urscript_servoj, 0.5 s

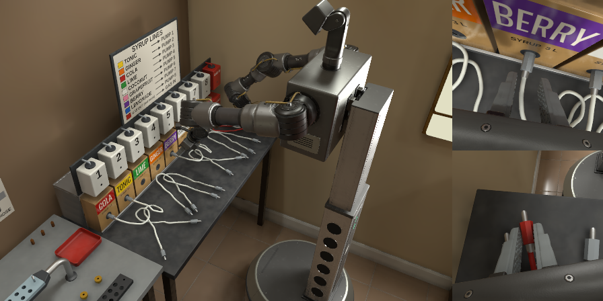R joints 73 9 -139 46 -77 32 103, 450 -334 41, -55 -25 -80, -41 91 0, 17. L joints 78 7 -120 73 -45 -36 -18, 652 110 90, 56 6 -82, 12 -99 1, 29. Torso joints 859. Camera -325 1288 1295, 41 -67 -62, -84 -53 1
servoj([1.2676, 0.1563, -2.4265, 0.8055, -1.3354, 0.5577, 1.8001]) # right
rq_move(216) # right
servoj([1.3601, 0.1235, -2.1029, 1.2690, -0.7932, -0.6210, -0.3215]) # left
rq_move(188) # left
set_torso([0.859])

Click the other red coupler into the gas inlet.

servoj([1.2762, 0.2167, -2.5241, 0.7778, -1.2877, 0.5478, 1.6390]) # right
rq_move(255) # right
servoj([1.3837, -0.0910, -1.9454, 1.1019, -1.3908, -0.3842, 0.5709]) # left
